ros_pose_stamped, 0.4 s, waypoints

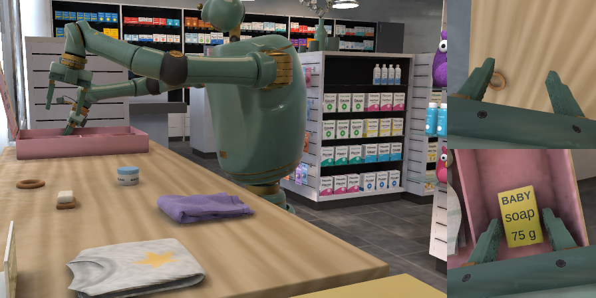R 644 -489 30, 50 -2 -87, -3 -100 0, 55. L 687 63 186, 25 -6 -97, -97 2 -25, 70. Base. Camera 800 1402 267, -41 -90 -15, -91 42 1
right_pose: {position: {x: 0.6445, y: -0.4895, z: 0.0303}, orientation: {x: 0.966, y: -0.016, z: 0.257, w: 0.003}}
right_gripper: {position: 0.0552}
left_pose: {position: {x: 0.6869, y: 0.0630, z: 0.1863}, orientation: {x: -0.693, y: 0.710, z: -0.109, w: 0.067}}
left_gripper: {position: 0.0697}
base: {forward: 0.0000, left: 0.0000, turn_left: 0.000}

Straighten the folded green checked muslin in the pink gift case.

right_pose: {position: {x: 0.6418, y: -0.4806, z: 0.1041}, orientation: {x: 0.970, y: 0.011, z: 0.242, w: 0.003}}
left_pose: {position: {x: 0.6870, y: 0.0632, z: 0.1863}, orientation: {x: -0.693, y: 0.710, z: -0.109, w: 0.067}}
